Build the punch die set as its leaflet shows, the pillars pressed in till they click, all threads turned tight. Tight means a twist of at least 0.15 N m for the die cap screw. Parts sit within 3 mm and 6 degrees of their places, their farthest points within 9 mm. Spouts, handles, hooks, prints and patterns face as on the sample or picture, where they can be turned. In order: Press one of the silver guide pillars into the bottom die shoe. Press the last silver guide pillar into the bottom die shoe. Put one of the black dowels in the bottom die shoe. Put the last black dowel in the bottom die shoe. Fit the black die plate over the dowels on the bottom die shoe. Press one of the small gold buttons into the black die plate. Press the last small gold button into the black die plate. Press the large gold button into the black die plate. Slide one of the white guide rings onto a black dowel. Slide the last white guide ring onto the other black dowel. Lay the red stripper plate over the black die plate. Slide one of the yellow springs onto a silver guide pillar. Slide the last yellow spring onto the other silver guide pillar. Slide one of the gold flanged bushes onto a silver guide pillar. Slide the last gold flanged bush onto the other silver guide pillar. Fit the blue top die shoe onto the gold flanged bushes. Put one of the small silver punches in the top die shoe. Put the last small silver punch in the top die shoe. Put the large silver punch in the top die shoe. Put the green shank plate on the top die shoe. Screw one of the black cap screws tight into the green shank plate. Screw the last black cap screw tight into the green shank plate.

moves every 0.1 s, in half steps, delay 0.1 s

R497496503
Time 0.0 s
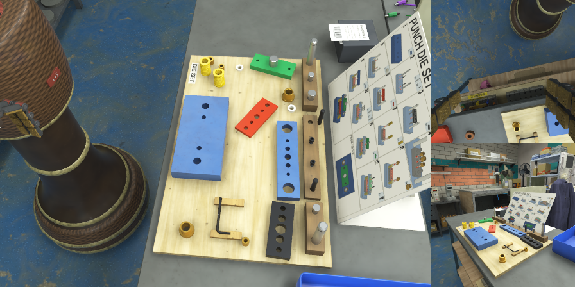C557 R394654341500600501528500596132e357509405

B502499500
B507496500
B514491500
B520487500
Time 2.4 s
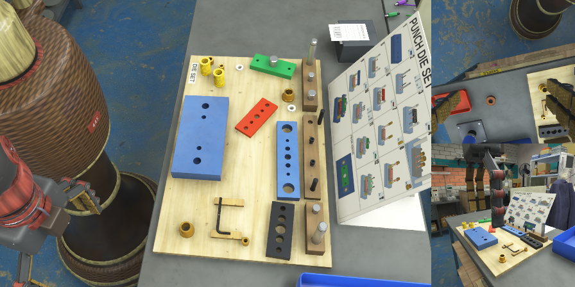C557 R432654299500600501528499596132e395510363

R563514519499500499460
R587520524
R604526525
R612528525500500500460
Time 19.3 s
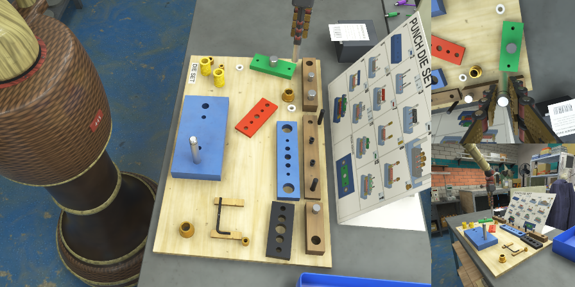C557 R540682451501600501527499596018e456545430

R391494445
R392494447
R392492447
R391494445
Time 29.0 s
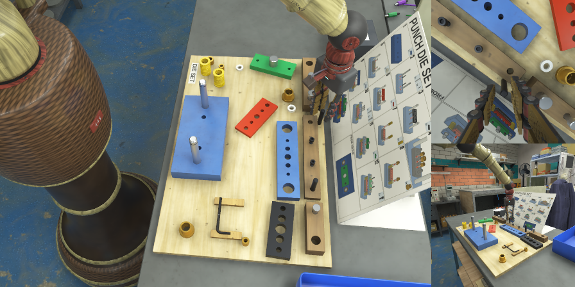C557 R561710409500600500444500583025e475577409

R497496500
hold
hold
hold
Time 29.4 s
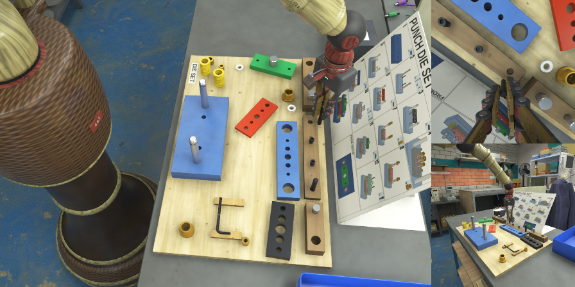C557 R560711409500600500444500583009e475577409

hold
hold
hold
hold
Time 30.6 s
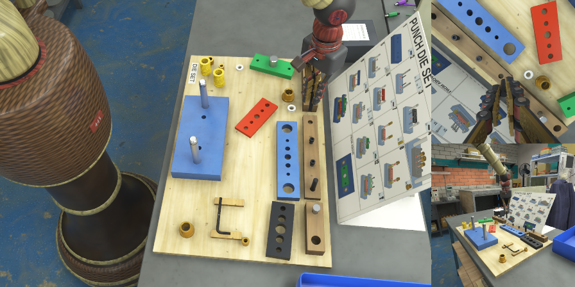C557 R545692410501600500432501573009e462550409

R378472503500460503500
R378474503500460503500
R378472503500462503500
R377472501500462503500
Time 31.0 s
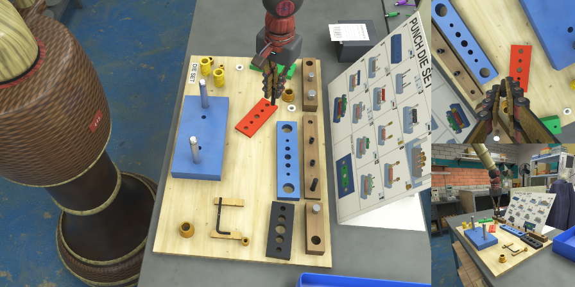C557 R520687411501600500414501551009e449534410

R377472501500462503500
R378474503500462503500
R378476503500462503500
R385486502500464503500
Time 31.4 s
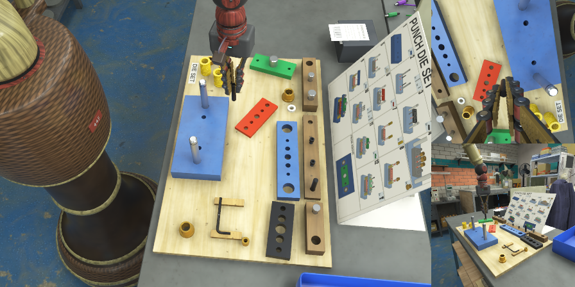C557 R494681412501600500403501525009e434522411

R416516500500476500500
R453548499501488501500
R483554499
R499538499
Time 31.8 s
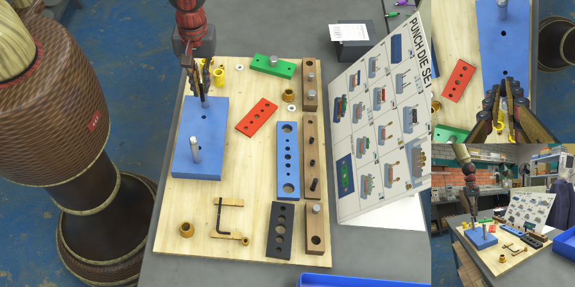C557 R478687412500600500401500510009e434524411

R497514497
R493500498499500499500
hold
hold
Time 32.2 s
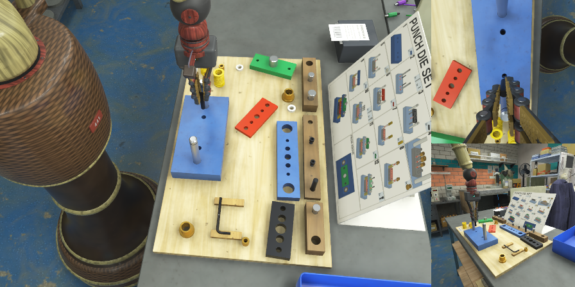C557 R479691412500600500401500510009e435525411

R497508500
R500522500
R500528500
R499526499
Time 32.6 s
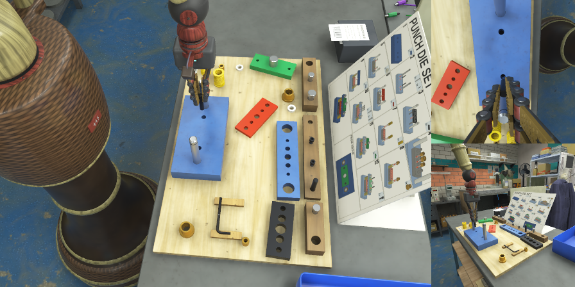C557 R479694412499600500401499510009e438529411

R496524498
R494524500
R496518498
R497512500
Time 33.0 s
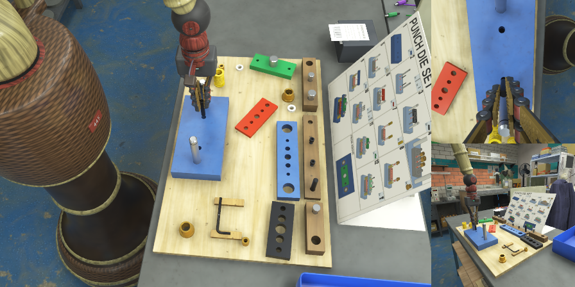C557 R479700412500600500401500510009e441533411

R497508500
R496508498
R494506497
R493508498
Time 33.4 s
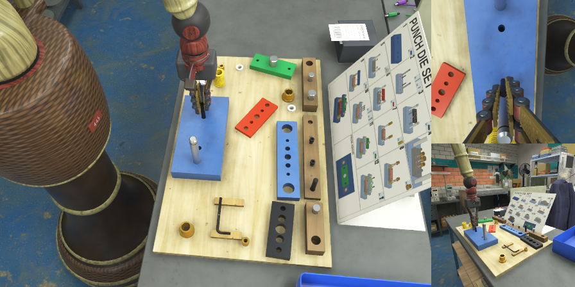C557 R479702412500600500401500510009e442534411

R493510498
hold
hold
R493516498
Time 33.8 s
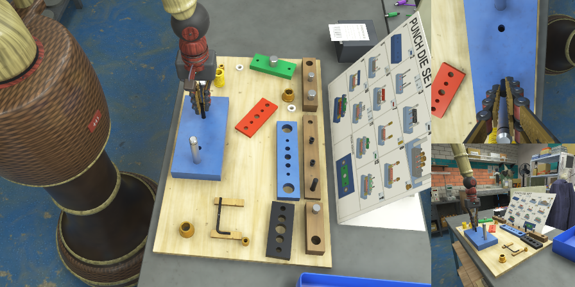C557 R479702412500600500401500510009e443534411

R493524498
R492530500
R492536500
R490542498
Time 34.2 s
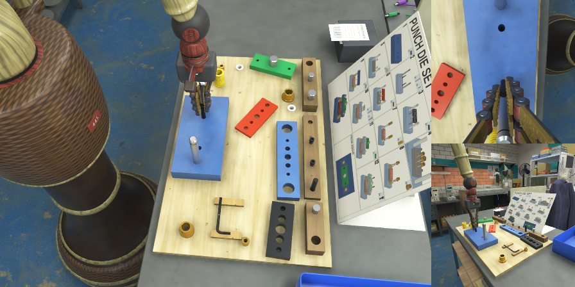C557 R479704412500600499401500510008e444536411

R490544498
R490542498
R489536499
R489532499
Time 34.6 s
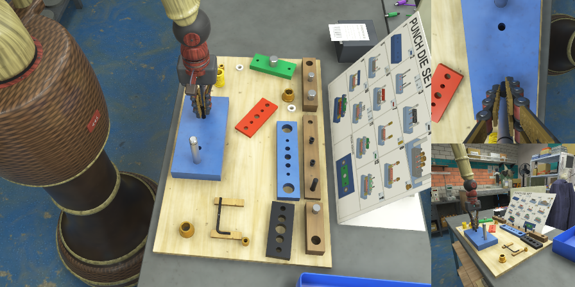C557 R479707412500600500401500510008e446538411

hold
hold
R493514498
R496502498501500501513
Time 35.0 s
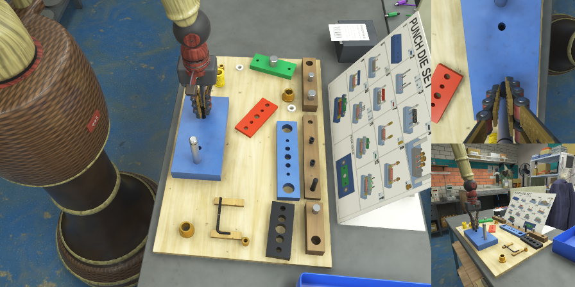C557 R479707412500600500401500510008e446538411

R496500498
R496498498
hold
hold
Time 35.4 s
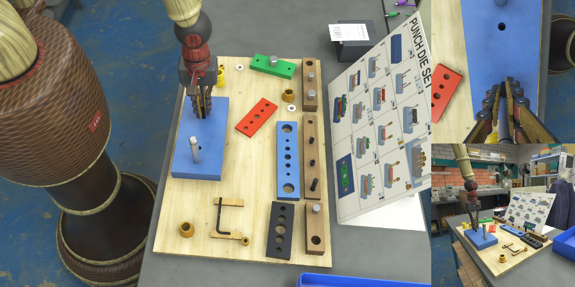C557 R479707412499600500400499510013e445538411

hold
hold
hold
hold
hold
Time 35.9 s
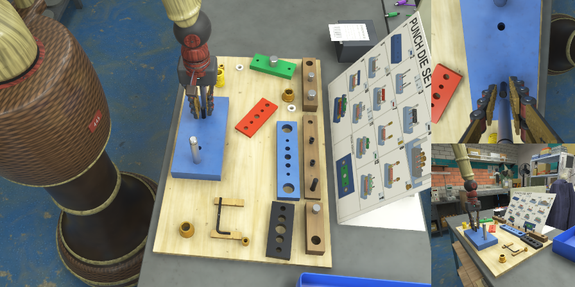C557 R479707412499600500401499510022e445538411

R499480499
R499458499
R503428494
R512412486500504500500
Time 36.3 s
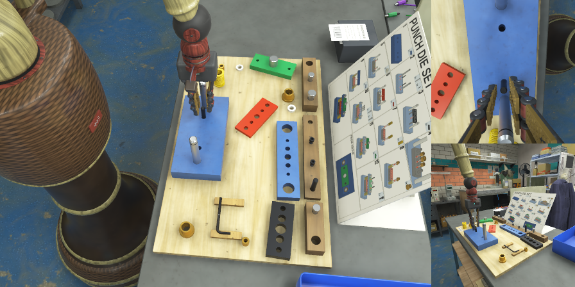C557 R479699412500600500401500510022e440531411

R544430462500526500500
R572466437500550500506
R593492424500562500500
R599502421500564500500
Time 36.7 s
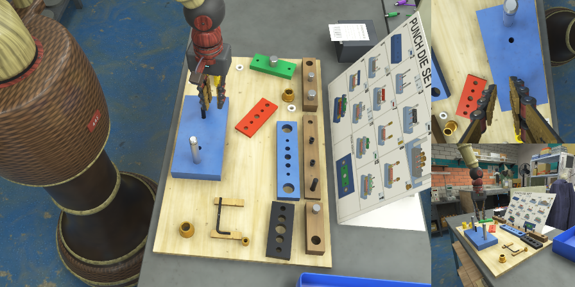C557 R493690401500600500408500539022e441529404

R594502422500564500500
R590500424499564499500
R588500425499564499500
R590500424499564499500
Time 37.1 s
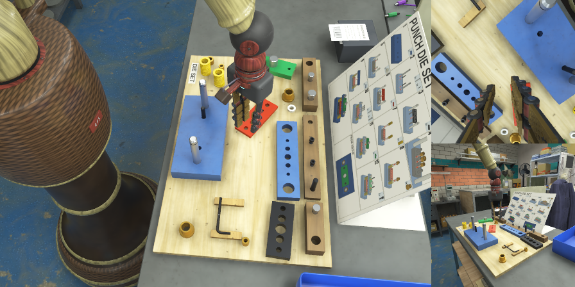C557 R513691385499600501436499577028e450538395

R593502421499564499500
R594502422499564499500
R593504424497564497500
R590504426497562497500
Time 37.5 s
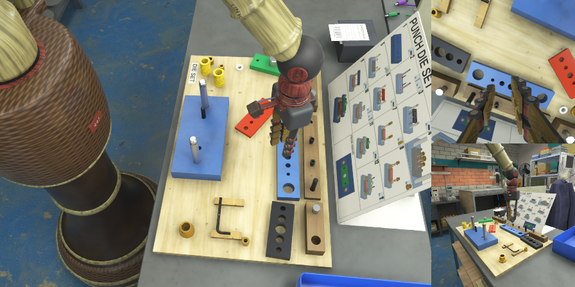C557 R534693368499600500479499598028e459551387

R580516433499554499500
R565530444500542497500
R537538466500524497500
R513534488
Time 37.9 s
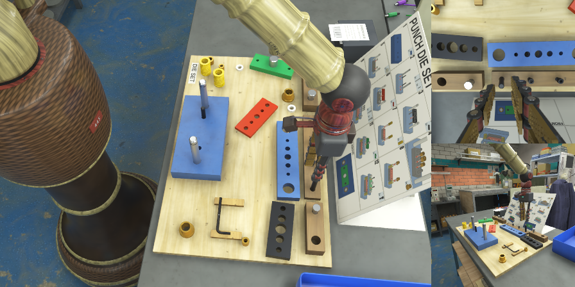C557 R548699356499600501510499599028e466566380

R497518500
hold
hold
hold
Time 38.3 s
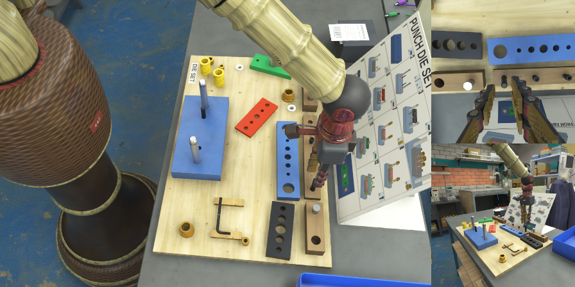C557 R548701356500600500510500599028e466568380

hold
hold
R500498500
Re511510498
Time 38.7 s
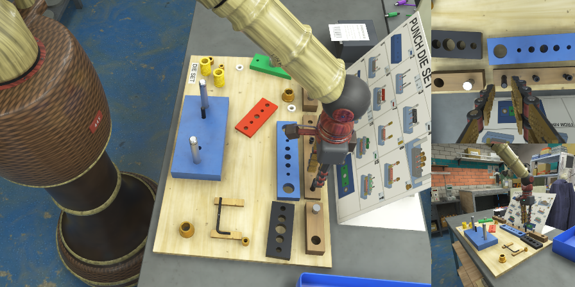C557 R548702356500600500510500600028e467568380

hold
hold
hold
hold
R497510500
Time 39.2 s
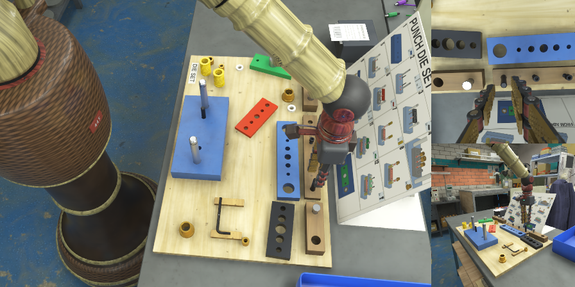C557 R548702356500600500510500600028e467568380

R494526500
R494536500
R497532500499500499472
R497522500
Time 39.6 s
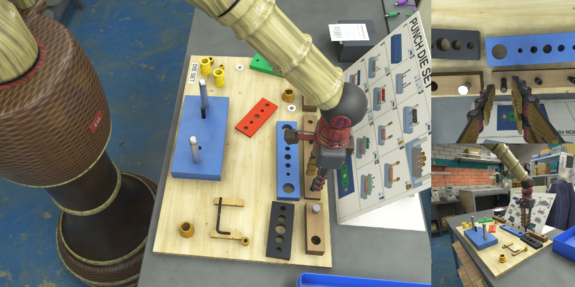C557 R548709356500600500510500599028e468572380

R497510500
hold
hold
hold
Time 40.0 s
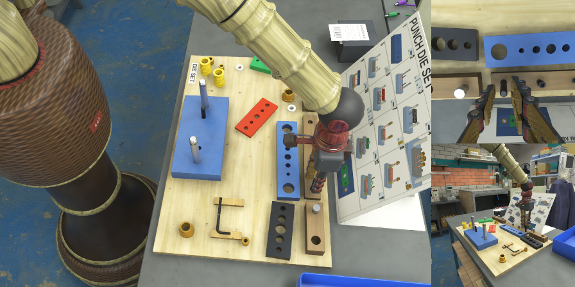C557 R548710356500600500510500600020e469573380

hold
hold
hold
R496482498
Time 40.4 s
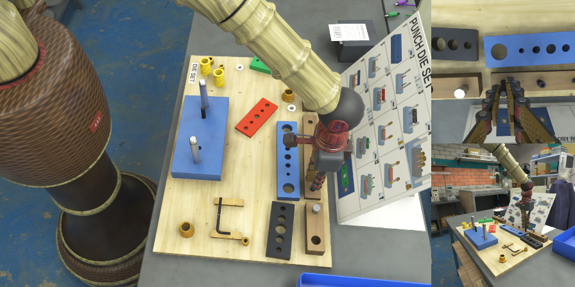C557 R548711356500600500510500600010e469573380

R496464498
R496446498
R489436502500504500500
R461434514500520500500
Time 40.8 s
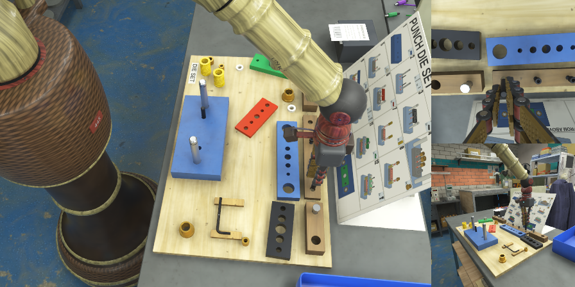C557 R547701357500600500511500599009e466566380

R431440528501540501500
R405454538501556501500
R393466543501566501500
R389476544501570501500
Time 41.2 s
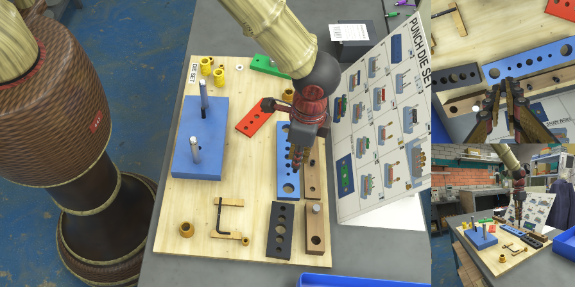C557 R530692364501600499547500588009e456547385

R390478543501570501500
R389480542501570501500
R389478542501572501500
R389478542501572501500
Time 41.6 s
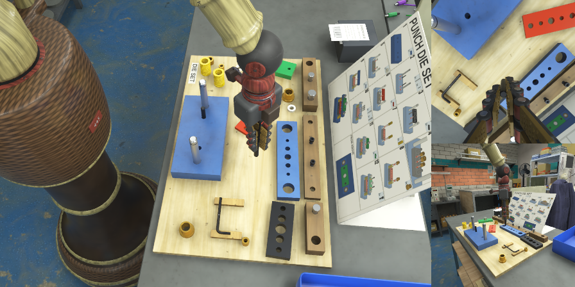C557 R506687374501600499585500553009e444533390

R390476543501570501500
R390478543503568503500
R395482542503566503500
R415506531501552501500
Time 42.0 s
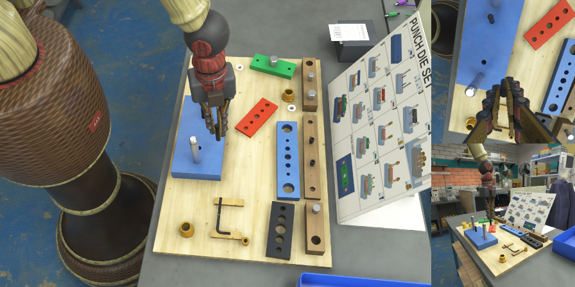C557 R484683383500600500600500505009e432523395

R441528521501532501500
R468536510501514501500
R490530501
R497516500
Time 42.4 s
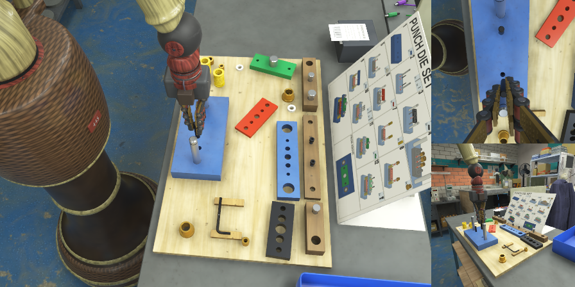C557 R476690386500600500600500490009e433525395

hold
hold
hold
hold
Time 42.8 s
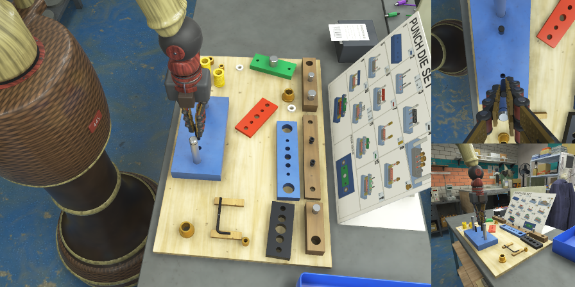C557 R476691387500600500600500490009e433525396

hold
R499496496
hold
hold
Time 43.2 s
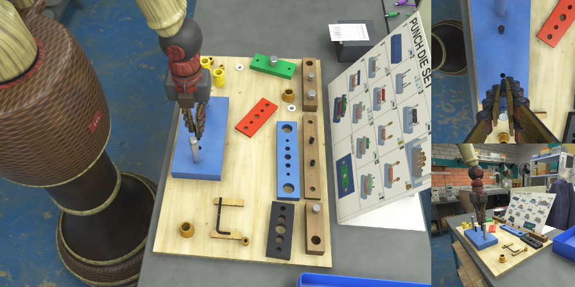C557 R476691386500600500600500490009e433525395

hold
R497510500
R496522498
R496528498
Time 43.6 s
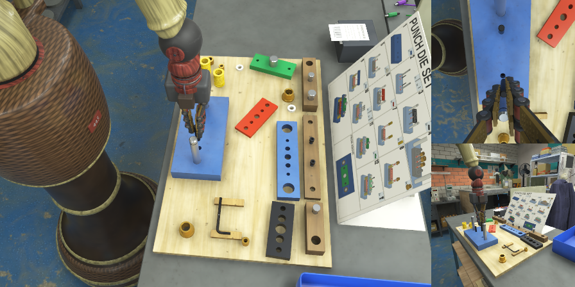C557 R475693386499600500600501491009e435527395

R499526499
R499526499
R496524498
R496518498
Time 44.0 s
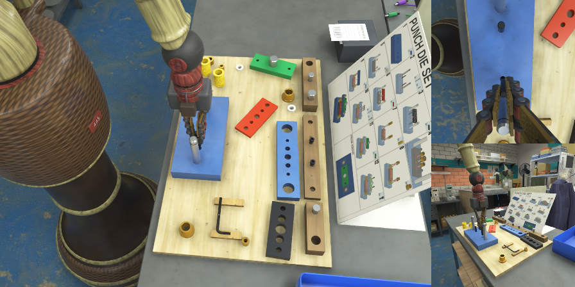C557 R476700386499600500600501491009e439532394

R496512498
R496508498
R497508500
R497506500
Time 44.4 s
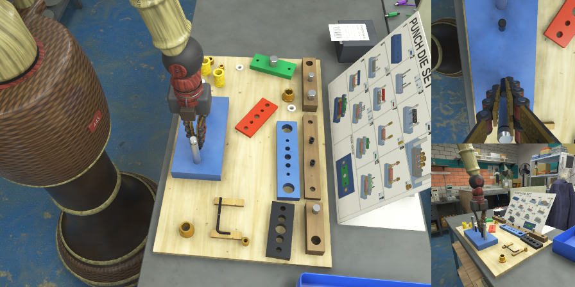C557 R475702386500600500600500490009e440534394

R494510500
hold
R496508498500502500500
hold
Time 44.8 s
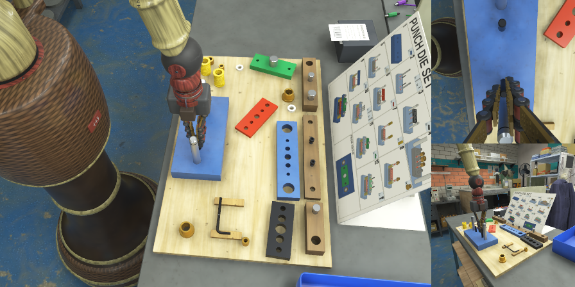C557 R475702386500600500600500490008e441534394

hold
R494516500
R494526500
R493532498
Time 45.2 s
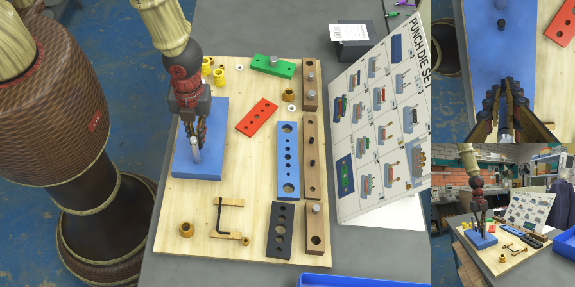C557 R475703386500600500599500490008e441535394

R493536498
R493542498
R492544500
R492542500
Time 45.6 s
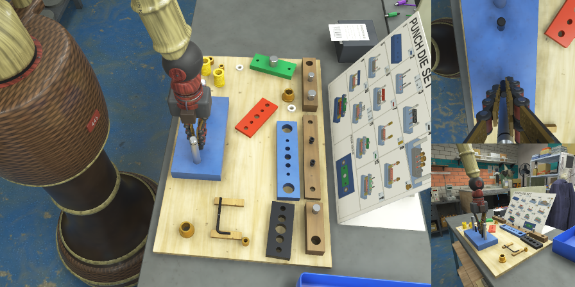C557 R475706386500600500599500490008e443537393

R492536500
R492532500
hold
hold
R493514498
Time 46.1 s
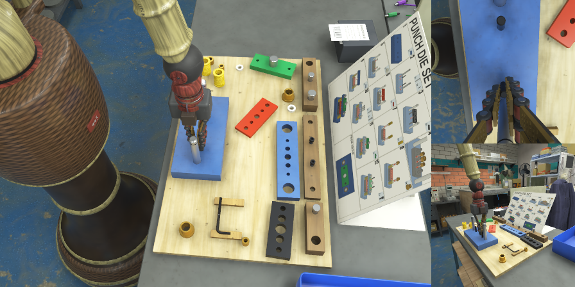C557 R475707386500600500599500490008e444538393

R496502498500500500513
R499500499
R499498499
hold
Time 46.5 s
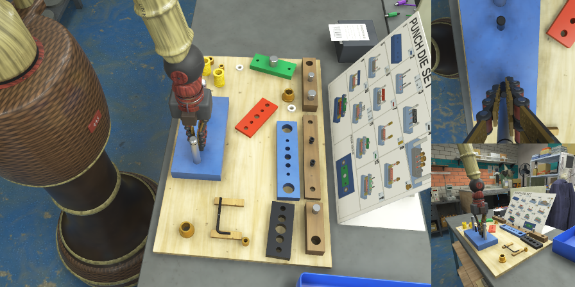C557 R476707386500600500599500490009e443538393

R496498498
hold
hold
hold
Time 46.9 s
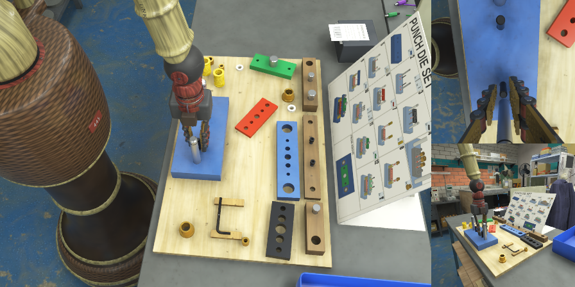C557 R475707386500600500599500490022e443537393

hold
hold
R499480499
R499458499
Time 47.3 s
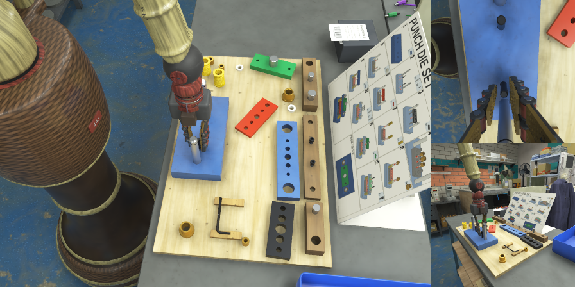C557 R475706386500600500599500490022e442537393

R497426500
R496406498
R512398484
R529408463501500501540
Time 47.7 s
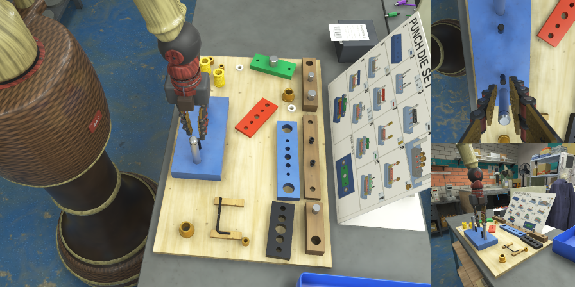C557 R476688385501600499599499490022e431524395

R554444437501502501540
R573482417501504501540
R578516410500504503540
R578532410499504501538
